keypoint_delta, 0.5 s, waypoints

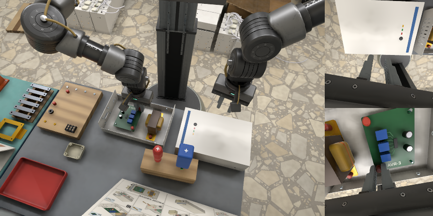R -91 760 447, 0 100 1, -96 0 28, 12. L 209 601 360, 0 100 0, -89 0 45, 26. Base. Camera 794, 0 86 51, 100 0 0

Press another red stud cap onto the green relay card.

R500499499511500498488500505 L500500500 B500500500
